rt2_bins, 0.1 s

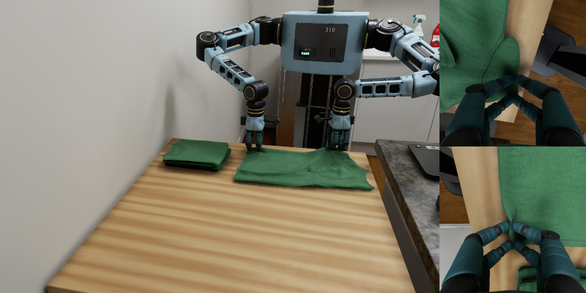R 420 -154 870, 0 0 -100, 98 19 0, 0, tips 19 -10 129, 19 6 128, -19 8 128, -19 -8 129. L 311 128 876, 0 0 -100, -92 -40 0, 0, tips 19 10 129, 19 -6 128, -19 -5 127, -19 6 127. Base. Camera 1530 210 1425, -82 -38 -43, -41 91 -2

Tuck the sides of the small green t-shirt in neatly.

0 126 127 128 128 128 128 255 128 128 128 128 128 128 128 128 128 128 128 128 125 128 128 128 128 127 255 128 128 128 128 128 128 128 128 128 128 128 128 128 128 128
